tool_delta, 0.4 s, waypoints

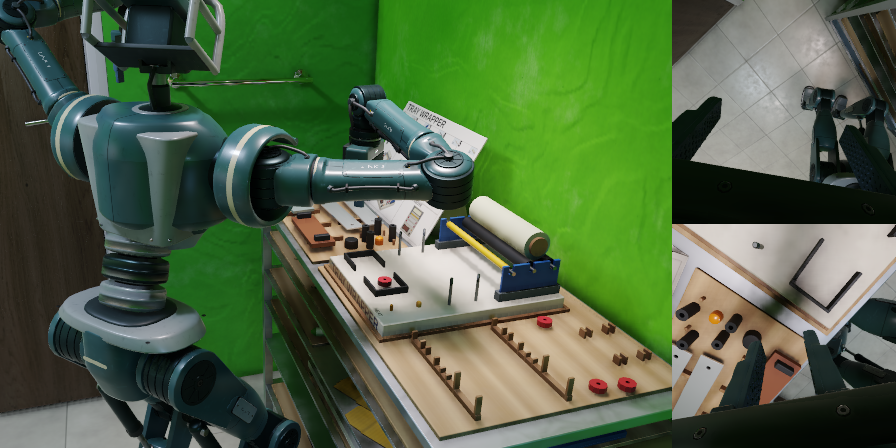R 71 481 1349, 0 100 0, -38 0 -93, 36. L -498 312 1719, 0 100 0, 86 0 -52, 110. Base. Camera 640, 1 37 93, 100 -3 0

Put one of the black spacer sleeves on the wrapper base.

R494419572501500518494 L500500500
